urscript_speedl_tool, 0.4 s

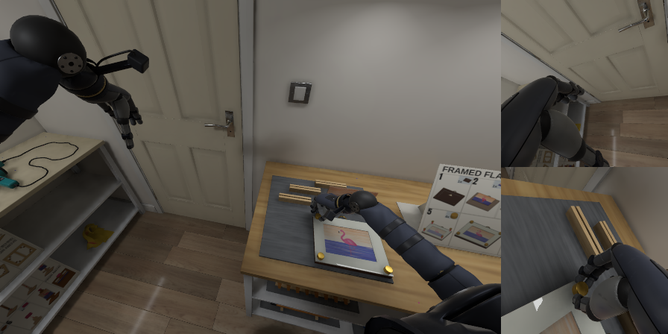R 271 641 430, -1 100 0, -43 0 90, 13, tips 15 32 124, 23 60 125, 6 60 125, -10 41 57, -21 41 52. L -295 245 412, 0 100 0, 29 0 -96, 96, tips 15 12 123, 21 -106 124, 4 -106 125, -13 -107 122, -28 -104 102. Base. Camera 686, 0 66 75, 100 0 0

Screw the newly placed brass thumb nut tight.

speedl(in_tool([-0.002, 0.001, 0.000, -0.01, -0.01, 1.87]), a=5) # right
rq_move(255) # right
set_thumb([0.000, 0.000, 0.000]) # right
set_index([0.000, 0.000, 0.000]) # right
set_middle([0.000, 0.000, 0.000]) # right
set_ring([0.000, 0.000, 0.000]) # right
set_little([-0.001, 0.002, -0.002]) # right
speedl(in_tool([0.000, 0.000, 0.000, 0.00, 0.00, 0.00]), a=5) # left
rq_move(0) # left
set_thumb([0.000, 0.000, 0.000]) # left
set_index([0.000, 0.000, 0.000]) # left
set_middle([0.000, 0.000, 0.000]) # left
set_ring([0.000, 0.000, 0.000]) # left
set_little([0.000, 0.000, 0.000]) # left
set_base([0.000, 0.000, 0.000])
